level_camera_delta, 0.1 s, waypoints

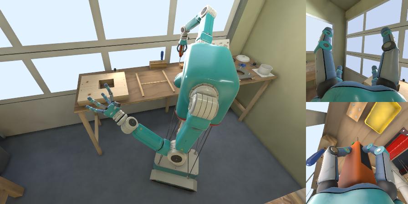R 312 673 1437, -2 100 0, 3 0 -100, 35, tips 0 -24 122, 25 0 122, 0 25 122, -23 0 122. L -260 491 527, -75 -51 42, 66 -65 38, 126, tips 0 73 123, 73 0 123, 0 -73 123, -73 0 123. Base. Camera 910, 2 70 71, 100 -3 0

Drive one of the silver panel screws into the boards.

R502499501500500499486t500530481i458500467m502458467r541500468 L501499499499501500500 B500500500
